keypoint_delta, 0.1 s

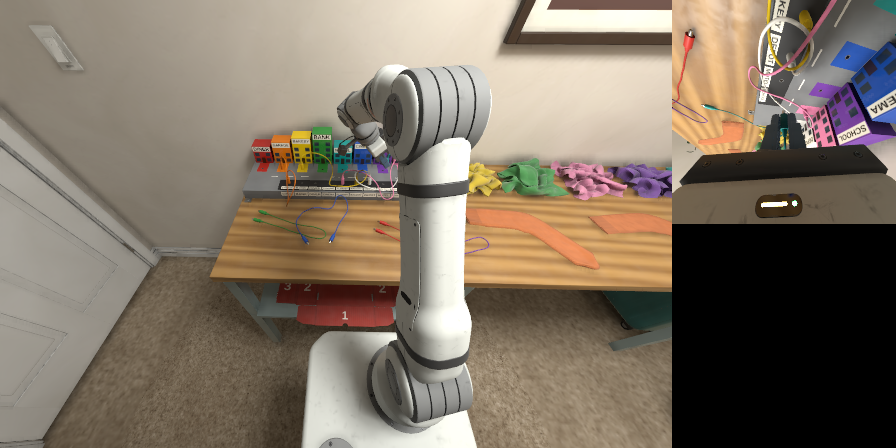R 164 439 649, 53 83 18, -33 1 94, 11. Base. Camera 578, 0 76 65, 100 0 0

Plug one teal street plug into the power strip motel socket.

R500504500497501510504501490 B500500500
